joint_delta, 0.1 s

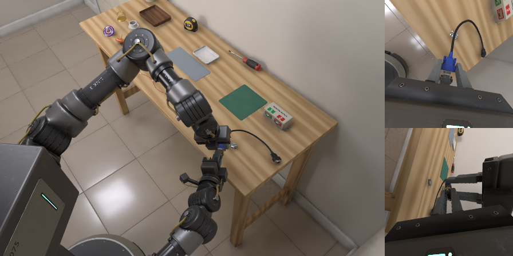R joints 64 -22 -55 47 -37 -2 116, 563 362 133, 12 96 -26, -22 28 93, 12. L joints 122 42 -126 104 -75 0 56, 566 401 134, 25 24 -94, 97 -6 25, 33. Torso joints 635. Camera 606 -215 1049, -13 59 -79, 99 13 -6

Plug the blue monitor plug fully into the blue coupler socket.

R500500500500500500500488 L501495503503497501508467
